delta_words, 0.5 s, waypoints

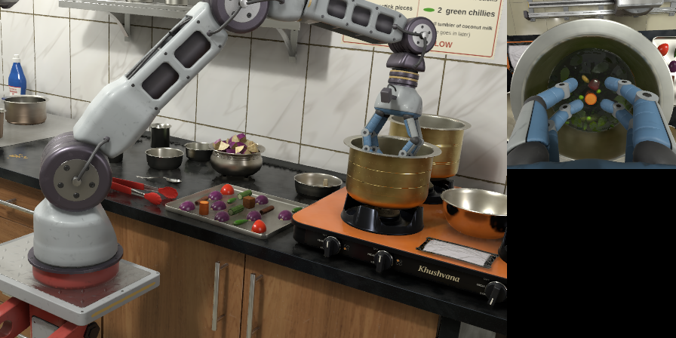R 300 308 1257, -10 98 -18, -85 1 53, 39, tips 18 -28 147, 18 28 147, -18 22 144, -18 -21 144. Camera 509, 2 27 96, 100 -6 0

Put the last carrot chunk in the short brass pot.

R left 60 up 66 away 18 tipaway 0 close 8t500504499i500495499m500501502r500499502
